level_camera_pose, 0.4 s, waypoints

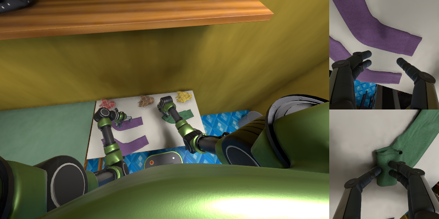R 12 921 415, 24 96 -17, 78 -29 -55, 16, tips 0 -16 146, 12 17 147, -12 17 147. L -315 833 302, 1 100 0, 89 0 45, 56, tips 0 37 145, 12 -36 146, -12 -36 146. Base. Head -11 63. Camera 945, 0 89 45, 100 0 0
R503730354524596483578471445016t500500500i500500500m500500500 L421708325501600500589500545056t500500500i500500500m500500500 B500500500 E500500

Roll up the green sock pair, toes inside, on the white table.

R505729353500600500582500443000t500508500i500491500m500492500 Lt500501500i500499500
